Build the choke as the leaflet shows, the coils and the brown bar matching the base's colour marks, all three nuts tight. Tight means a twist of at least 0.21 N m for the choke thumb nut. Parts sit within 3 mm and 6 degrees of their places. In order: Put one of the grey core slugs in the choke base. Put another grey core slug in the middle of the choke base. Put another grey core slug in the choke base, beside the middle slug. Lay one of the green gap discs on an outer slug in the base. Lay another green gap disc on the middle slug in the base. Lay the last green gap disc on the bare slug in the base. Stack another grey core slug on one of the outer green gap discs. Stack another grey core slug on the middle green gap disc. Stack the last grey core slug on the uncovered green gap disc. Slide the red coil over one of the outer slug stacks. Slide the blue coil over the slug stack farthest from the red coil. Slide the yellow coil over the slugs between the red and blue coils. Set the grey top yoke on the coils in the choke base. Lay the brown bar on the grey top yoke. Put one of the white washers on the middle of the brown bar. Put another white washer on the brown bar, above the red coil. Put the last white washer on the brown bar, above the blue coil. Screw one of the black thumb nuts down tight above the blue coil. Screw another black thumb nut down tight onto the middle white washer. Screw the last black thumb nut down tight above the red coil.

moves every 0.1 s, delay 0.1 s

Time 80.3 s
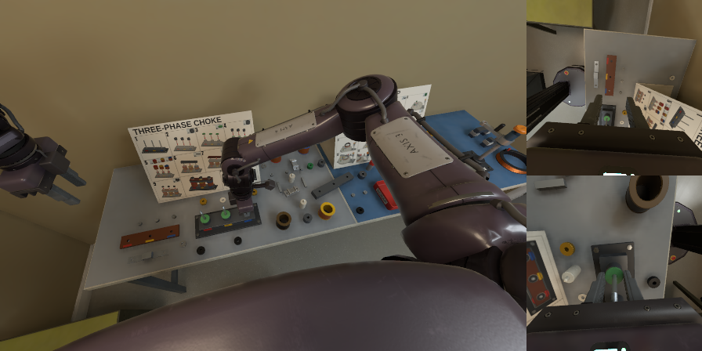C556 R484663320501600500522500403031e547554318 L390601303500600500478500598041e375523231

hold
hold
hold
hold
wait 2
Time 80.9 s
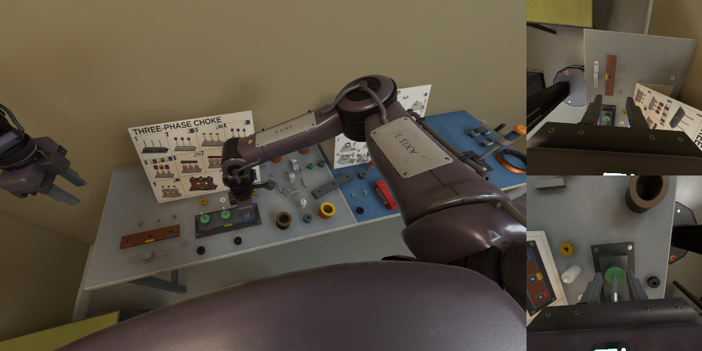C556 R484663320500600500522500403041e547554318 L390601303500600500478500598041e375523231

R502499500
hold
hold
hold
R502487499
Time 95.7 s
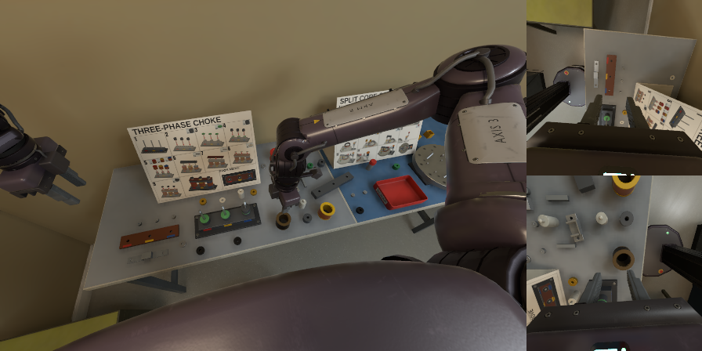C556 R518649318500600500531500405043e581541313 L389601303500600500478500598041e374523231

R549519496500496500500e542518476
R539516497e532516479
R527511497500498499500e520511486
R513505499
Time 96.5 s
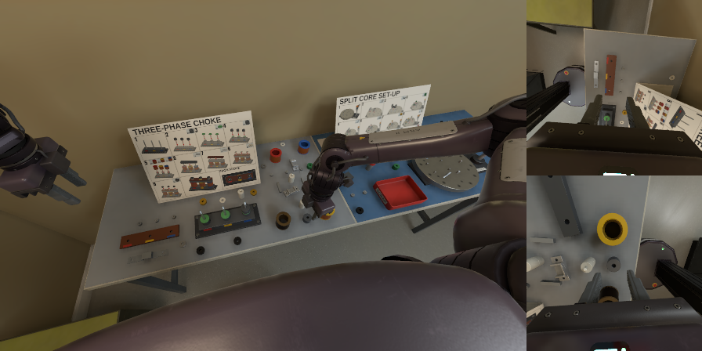C556 R541659316501600499537499407043e602550301 L389601303500600500478500598041e375523231

hold
R501509499
R500519499501500501500
R500527499
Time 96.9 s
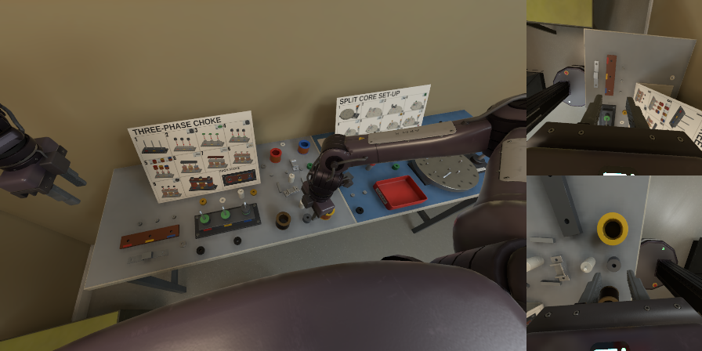C556 R541659316501600500537499407043e601551301 L389601303500600500478500598041e374523231

R500529500
R501523500e492515504
R501513499e498512500
Re498506500
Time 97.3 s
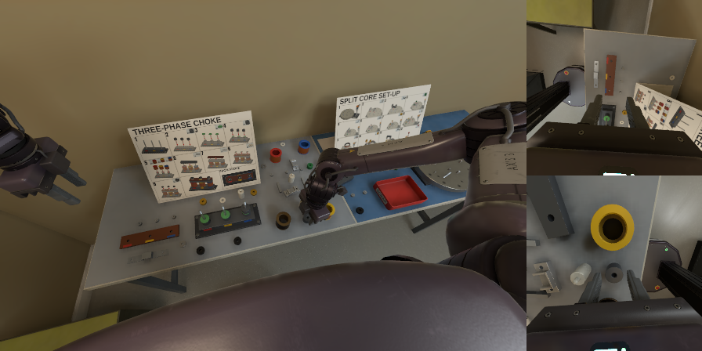C556 R541672316500600500537500407043e599557303 L389601303500600500478500598041e375523231

R501500499
hold
hold
R500500499
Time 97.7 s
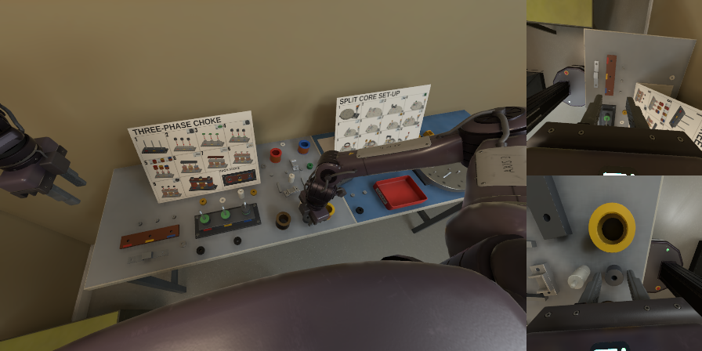C556 R541673317500600500537500407043e599558303 L389601303500600500478500598041e374523231

hold
R501499499500500500477
R501499499
hold
hold
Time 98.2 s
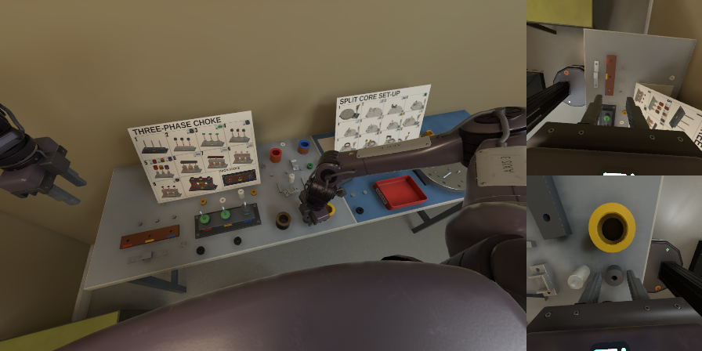C556 R541673316500600500537500407043e599558302 L389601303500600500478500598041e374523231

hold
hold
R500494499
R500483499
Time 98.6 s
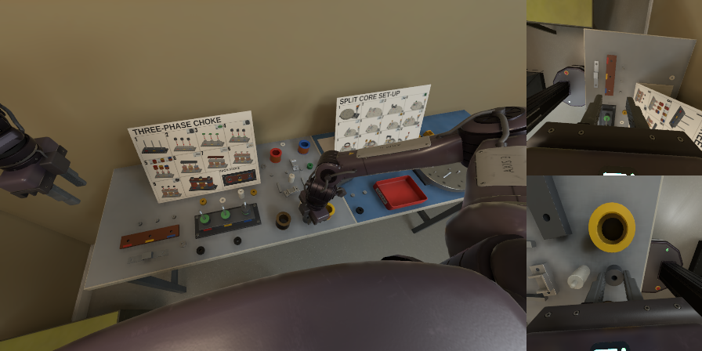C556 R541673316500600500537500407030e599558303 L389601303500600500478500598041e374523231

R500469499
R501457499
R493454499
R481458498499501499500
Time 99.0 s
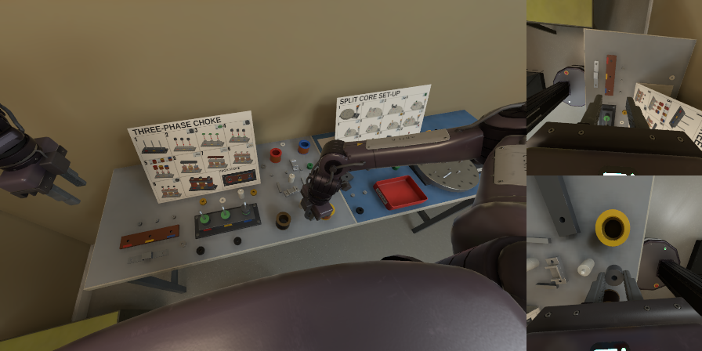C556 R541663316500600500537500407030e603553299 L389601303500600500478500598041e374523231

R468466499499502499500
R457477500500503500500e465491525
R452484499500503500500e457493527
R451485498500502500500e456496524
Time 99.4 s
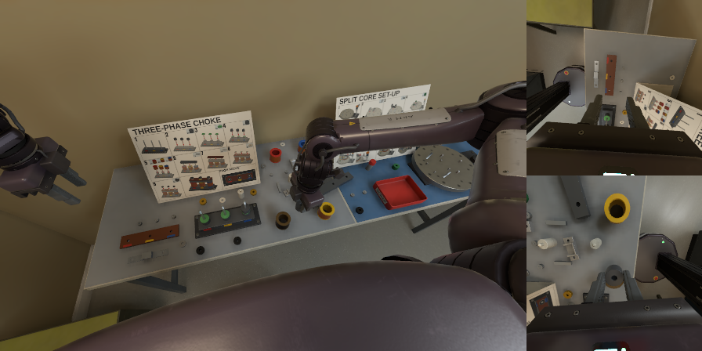C556 R528646316500600500534500406030e594548306 L389601303500600500478500598041e374523232

R451485497500502500500e453489521
R452485497500503501500e449484516
R452486498500503501500e449482512
R452488498500502500500e448484508
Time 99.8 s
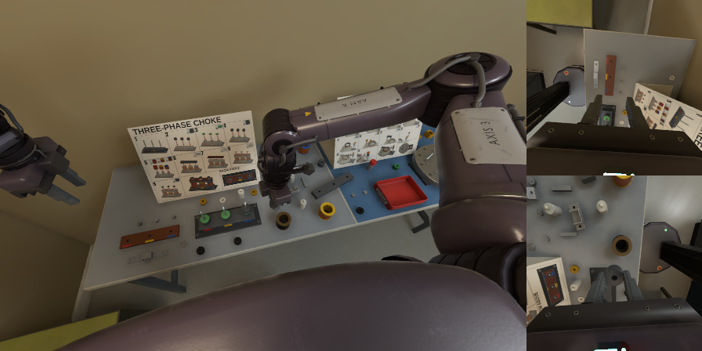C556 R506639316500600500530500405030e574542315 L389601303500600500478500598041e375523231

R452491499501502500500e450491505
R451494498500503501500e451495501
R451493499500503501500e449489496
R452493499501503501500
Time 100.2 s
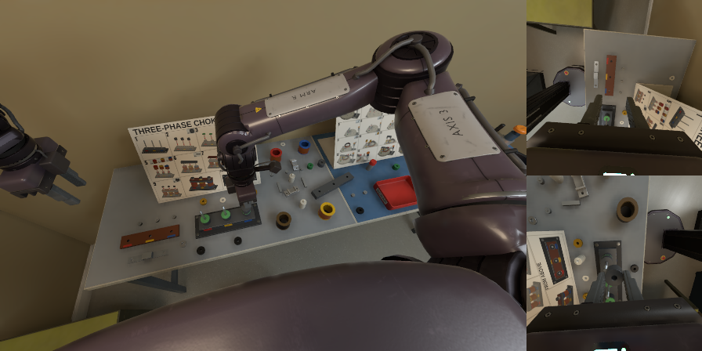C556 R484636316501600500526499403030e552538318 L389601303500600500478500598041e375523231

R459493498
R470495498500501500500
R483497499500501500500
R494498499
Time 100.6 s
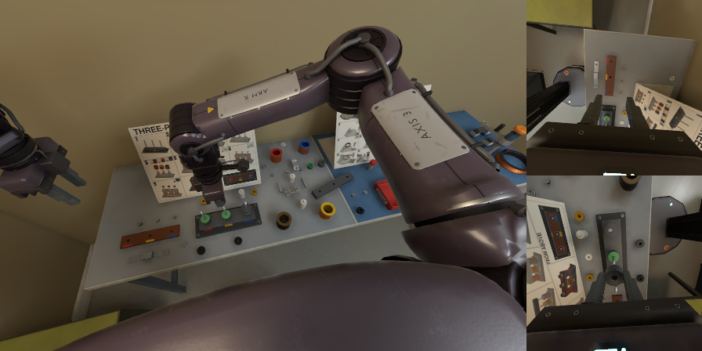C556 R465633316501600500523500403030e534537315 L390601303500600500478500598041e375523231

R501499499
hold
hold
R505504500
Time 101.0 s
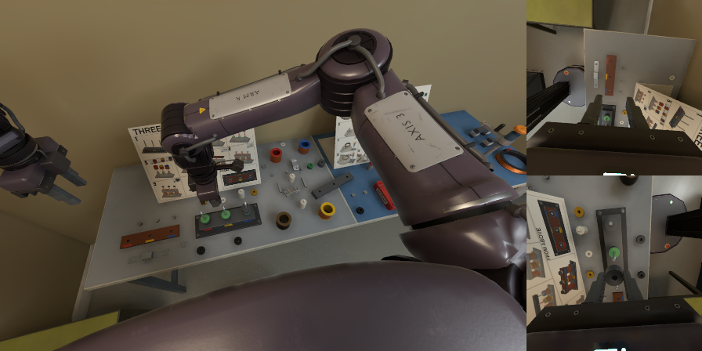C556 R463633315500600500522500403030e532537315 L390601303500600500478500598041e375523231

R509509501
R510513501
R509514500
R506512499
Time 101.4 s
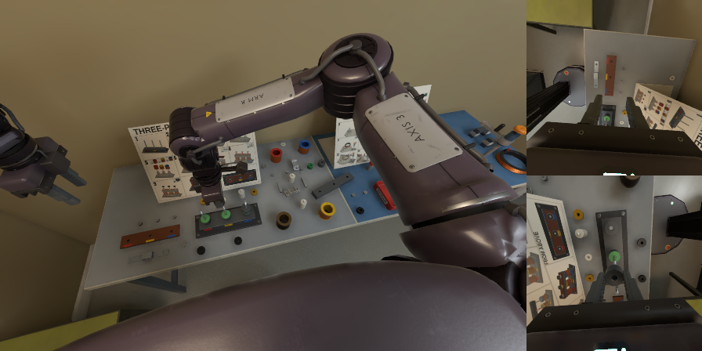C556 R466637316500600500523500403030e534539316 L390601303500600500478500598041e375523231

R502508499
R501506499
R501507499
R501511499
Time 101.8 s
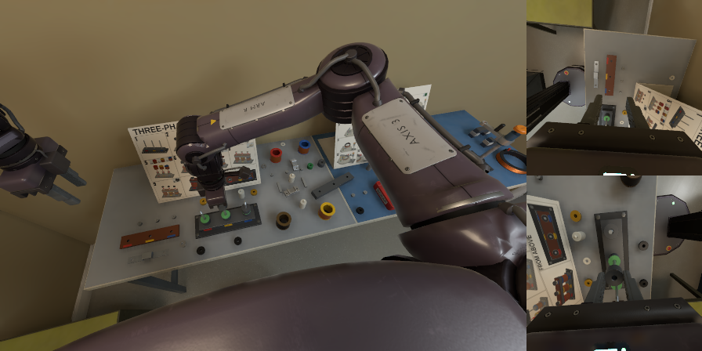C556 R467642316501600500523500403030e534542316 L390601303500600500478500598041e375523231

R502517499e494508499
R502522500e493510499
R502526500
R502523499
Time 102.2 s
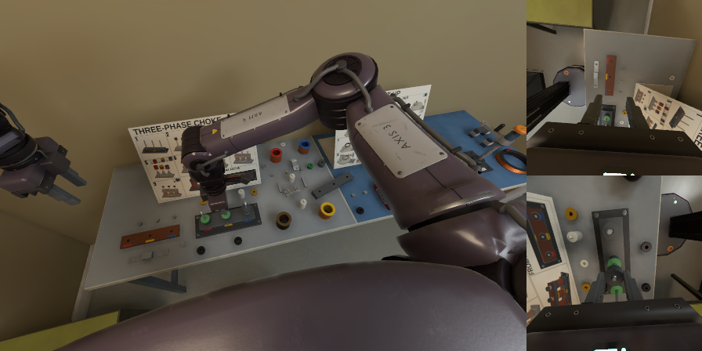C556 R467650316500600500523500403030e532546316 L390602303500600500478500598041e375523231

R502518499
R502511500
R502505499500500500511
R502501499
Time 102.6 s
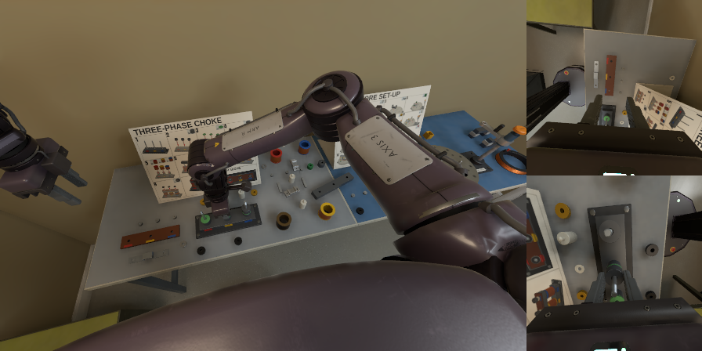C556 R467659316500600500523500403030e531551315 L390602303500600500478500598041e375523231

hold
hold
hold
hold
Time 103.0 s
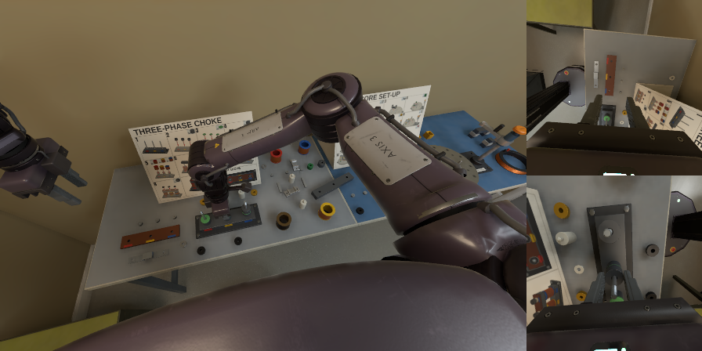C556 R467659316500600500523500403039e531552315 L390602303500600500478500598041e375523231

hold
hold
R501488499
R501474499
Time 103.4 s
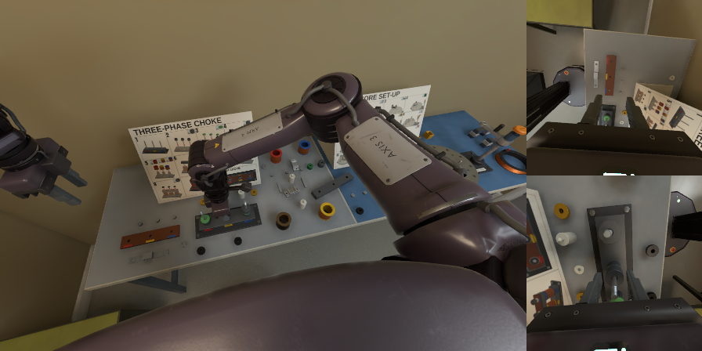C556 R467659316501600500523500403041e531552315 L390602303500600500478500598041e375523231

R502460500
R506454502500500500503e510472501
R517464509500501500500
R529479517
